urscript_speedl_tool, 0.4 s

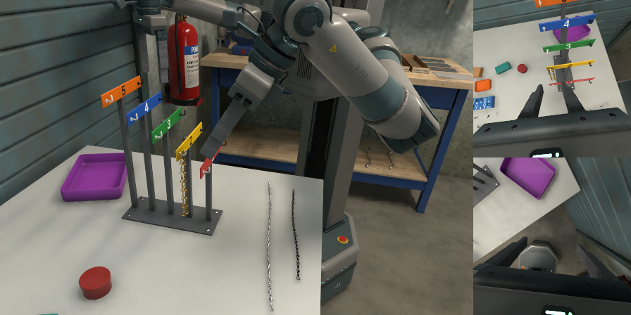R -240 270 1016, 0 100 0, -58 0 82, 128. L -33 269 547, -49 87 11, 23 1 97, 47. Camera 1303, 1 48 88, 100 -3 0

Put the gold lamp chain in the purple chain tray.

speedl(in_tool([0.000, 0.000, 0.000, 0.00, 0.00, 0.00]), a=5) # right
rq_move(0) # right
speedl(in_tool([0.027, 0.006, 0.093, -0.01, 0.00, 0.01]), a=5) # left
rq_move(161) # left
